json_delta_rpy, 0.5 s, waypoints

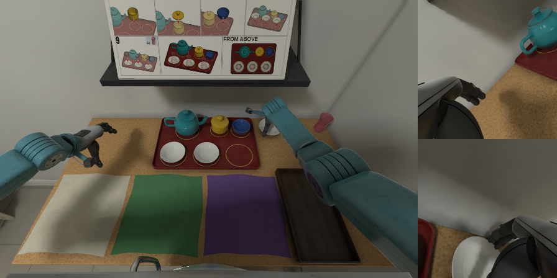R 660 -267 22, 4 -4 -100, 81 -58 6, 91, tips 15 -9 124, 22 98 125, 4 97 125. L 493 358 93, 17 -1 -99, -98 9 -17, 96, tips 16 18 119, 21 -111 121, 4 -112 122. Base. Head 0 52. Camera 124 0 614, 61 0 -79, 0 -100 0

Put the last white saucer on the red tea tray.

{"right": {"position": {"x": -2.7, "y": 0.0, "z": 9.6}, "rotation": {"roll": 0.0, "pitch": -0.1, "yaw": 0.0}, "grip": 0.80, "thumb": {"thumb_x": 0.0, "thumb_y": 12.5, "thumb_z": 2.9}, "index": {"index_x": -0.8, "index_y": -8.1, "index_z": 1.4}, "middle": {"middle_x": 0.2, "middle_y": -3.8, "middle_z": 0.2}}, "left": {"position": {"x": -0.1, "y": 0.1, "z": 0.1}, "thumb": {"thumb_x": 0.1, "thumb_y": 0.0, "thumb_z": 0.0}, "index": {"index_x": -0.1, "index_y": 0.2, "index_z": 0.1}, "middle": {"middle_x": 0.0, "middle_y": 0.0, "middle_z": -0.1}}, "base": {"forward": -0.1, "left": 0.0, "turn_left": 0.0}}
